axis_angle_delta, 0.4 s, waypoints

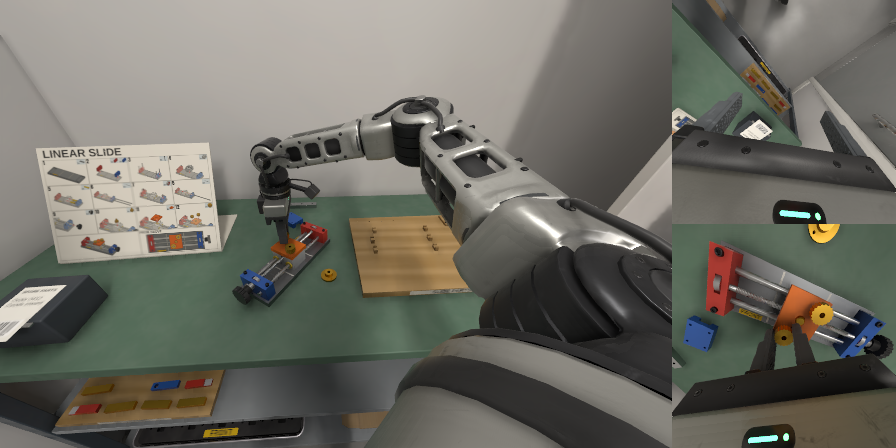R 527 -270 79, 0 0 -100, -79 61 0, 23. L 420 262 301, 0 0 -100, 0 100 0, 110. Base. Head -43 36. Camera 104 -60 444, 59 -55 -59, -68 -73 0

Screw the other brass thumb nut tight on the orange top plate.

right rotation: 0.02 0.02 1.00 0.5; gripper: 3.8
left position: 0.0 0.0 0.0
base: 0.0 0.0 0.0
